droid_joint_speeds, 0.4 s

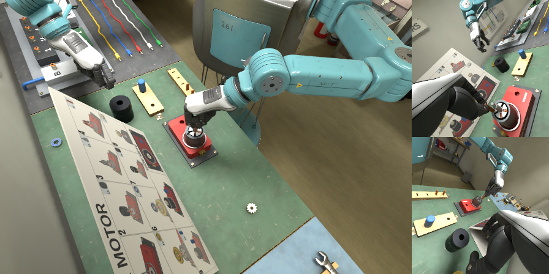R joints 97 50 -71 79 113 -81 -50, 558 -243 142, 0 0 -100, 17 99 0, 31, tips 16 15 108, 16 79 109, 6 43 74. L joints 105 35 -89 98 90 -49 6, 552 35 129, 5 -11 -99, -52 85 -13, 0, tips 15 -39 124, 17 -52 126, 6 -44 63. Torso joints 238. Base. Camera 879 171 621, -52 -17 -84, -42 91 8

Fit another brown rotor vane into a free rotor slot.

[0.00, 0.00, 0.00, 0.00, 0.00, 0.00, 0.00, 0.67, 0.000, 0.000, 0.000, 0.000, 0.000, 0.000, 0.000, 0.000, 0.000, -0.02, -0.04, -0.02, -0.03, 0.00, -0.03, -0.07, 1.00, 0.000, 0.000, 0.000, 0.000, 0.000, 0.000, 0.000, 0.000, 0.000, 0.000, 0.000, 0.000, 0.000]
